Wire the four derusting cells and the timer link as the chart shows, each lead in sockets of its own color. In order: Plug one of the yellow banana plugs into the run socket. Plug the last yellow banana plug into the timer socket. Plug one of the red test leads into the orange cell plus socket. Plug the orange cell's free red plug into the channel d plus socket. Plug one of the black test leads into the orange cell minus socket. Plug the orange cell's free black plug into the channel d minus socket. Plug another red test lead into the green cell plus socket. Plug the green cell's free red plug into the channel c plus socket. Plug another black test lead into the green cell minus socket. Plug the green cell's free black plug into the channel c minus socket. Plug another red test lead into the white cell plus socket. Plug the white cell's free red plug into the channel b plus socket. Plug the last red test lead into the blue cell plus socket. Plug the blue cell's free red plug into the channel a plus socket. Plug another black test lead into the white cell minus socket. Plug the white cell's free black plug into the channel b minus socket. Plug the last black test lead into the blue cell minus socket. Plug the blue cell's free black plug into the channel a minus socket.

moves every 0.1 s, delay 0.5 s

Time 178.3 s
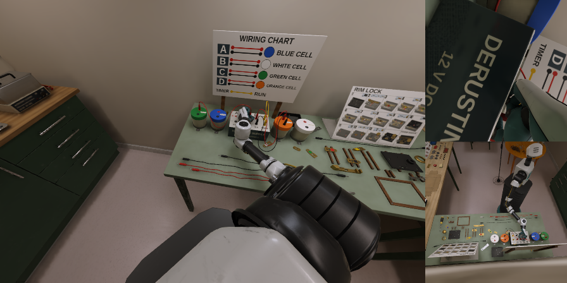C550 R559640415577531555443497582000t512536605i518557609m507545563r490543556l478542550e568617298 E462550

R499483500t504500501m500498508r500498507l501498506
Rm500500506l501499502
Rm500501505r500500502l501498503
Rt501500500r500500502l501499503
Rm499501504r500500502
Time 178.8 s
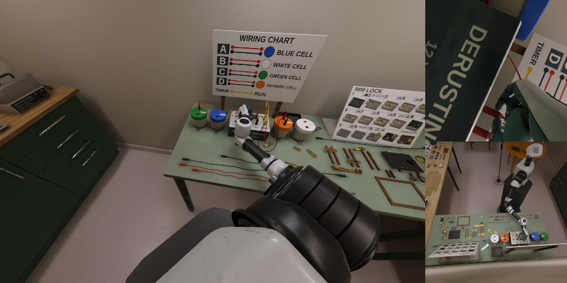C550 R559634415578529555443499582006t513532606i518561608m507544564r490543556l478541551e569615298 E462550

Rt500505499i500495500m500501502r500499503l500501503
Rt500505500m500501500
Ri501495500m500500499
Ri500495500
Rt500501500i500495500
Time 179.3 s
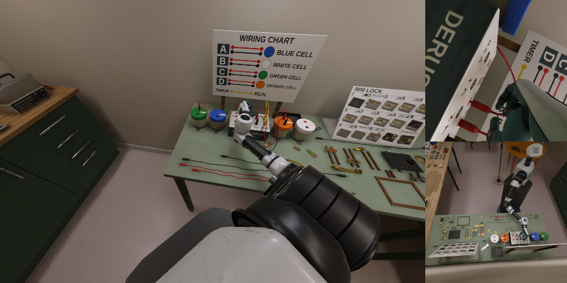C550 R559630415579527555443500582006t517532607i518562608m507543574r490541563l479539557e570614299 E462550

Rt500501500i500495500
Rt500496499i501495499
Rt500496500i501495499
Ri501495499
Rt500502499i500498499
